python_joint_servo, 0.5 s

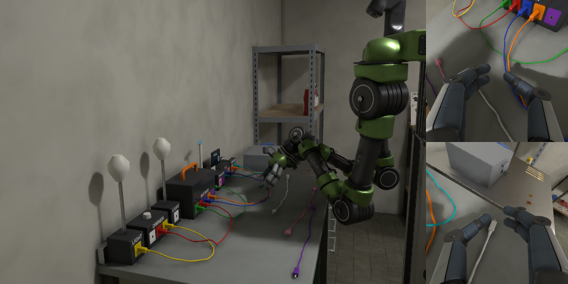R joints -23 -16 136 -38 -80 133, 429 -280 67, 27 -84 -46, -81 -46 36, 21, tips 0 -19 145, 12 19 147, -12 19 146. L joints -46 6 124 -34 -98 143, 460 58 79, 34 66 -67, 68 -67 -31, 22, tips 0 20 145, 12 -19 147, -12 -19 147. Torso joints 565. Base. Camera 148 1360 526, 36 -91 -20, -93 -36 -4
right.servo_j([-0.403, -0.276, 2.375, -0.669, -1.403, 2.316])
right.gripper.move(0.021)
right.move_thumb(0.000, -0.019, 0.145)
right.move_index(0.012, 0.019, 0.147)
right.move_middle(-0.012, 0.019, 0.146)
left.servo_j([-0.801, 0.113, 2.163, -0.590, -1.705, 2.500])
left.gripper.move(0.022)
left.move_thumb(0.000, 0.020, 0.145)
left.move_index(0.012, -0.019, 0.147)
left.move_middle(-0.012, -0.019, 0.147)
torso.move(0.565)
base.move(0.000, 0.000, 0.000)

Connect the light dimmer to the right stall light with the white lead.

right.servo_j([-0.387, -0.263, 2.337, -0.685, -1.397, 2.349])
right.gripper.move(0.020)
right.move_index(0.012, 0.019, 0.146)
left.servo_j([-0.846, -0.080, 2.172, -0.916, -1.703, 2.635])
